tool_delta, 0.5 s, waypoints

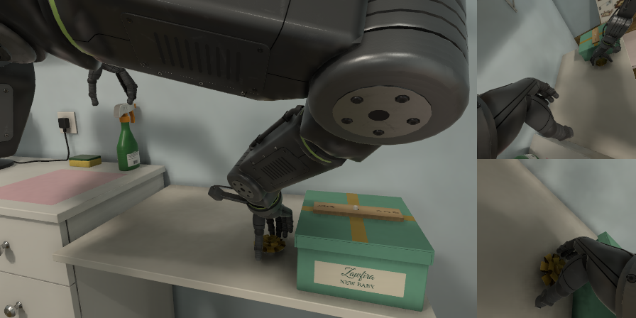R 53 304 551, 0 100 0, 42 0 91, 81, tips 13 -10 103, 18 89 104, 3 89 105, -11 90 102, -24 86 87. L -283 14 676, 0 100 0, -92 0 -38, 59, tips 12 -3 105, 18 -75 106, 3 -75 105, -11 -76 103, -23 -77 91. Base. Camera 326, 0 22 97, 100 2 0

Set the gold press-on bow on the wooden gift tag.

R500500501500500500488t500510501i500491501m500495500r500494500l500496502 L500500500500500500501i500500500m500500500r500500500l500500500 B500500500
